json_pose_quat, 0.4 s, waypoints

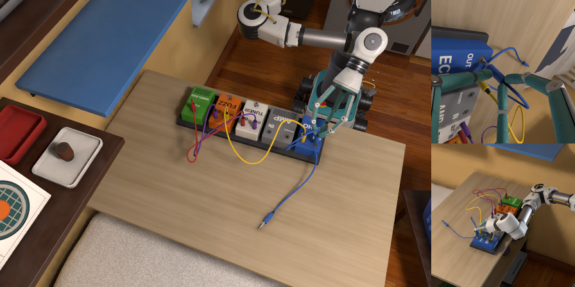R 636 -48 905, 71 -19 -67, 66 -13 74, 16, tips 0 -25 200, 7 5 201, -9 4 201. Base. Camera 1329 -92 1842, -49 -21 -84, -37 93 -2
{"arm": {"position": [0.636, -0.048, 0.905], "rotation": [0.327, 0.714, 0.571, 0.239], "gripper": 0.016, "thumb": [0.000, -0.025, 0.200], "index": [0.007, 0.005, 0.201], "middle": [-0.009, 0.004, 0.201]}, "base": [0.000, 0.000, 0.000]}

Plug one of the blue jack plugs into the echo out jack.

{"arm": {"position": [0.631, -0.045, 0.905], "rotation": [0.281, 0.733, 0.578, 0.224], "gripper": 0.001, "index": [-0.002, 0.003, 0.198], "middle": [0.000, 0.003, 0.198]}}
